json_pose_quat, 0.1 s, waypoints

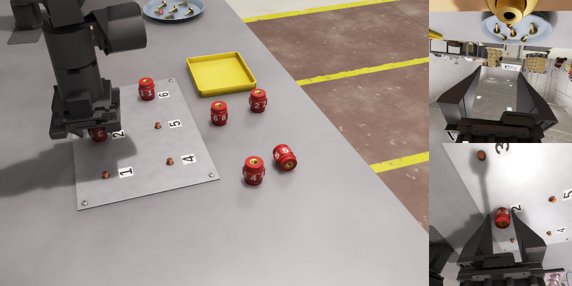R 264 -184 23, 0 0 -100, 100 7 0, 43. L 358 296 106, 89 -6 -46, 10 99 7, 75. Camera 395 -759 435, 8 78 -63, 99 -12 -2
{"right": {"position": [0.264, -0.184, 0.023], "rotation": [0.002, -0.683, -0.731, 0.001], "gripper": 0.043}, "left": {"position": [0.358, 0.296, 0.106], "rotation": [0.520, 0.062, 0.852, 0.001], "gripper": 0.075}}

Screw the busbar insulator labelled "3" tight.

{"right": {"position": [0.265, -0.184, 0.022], "rotation": [0.003, -0.610, -0.792, 0.001]}, "left": {"position": [0.359, 0.296, 0.106]}}
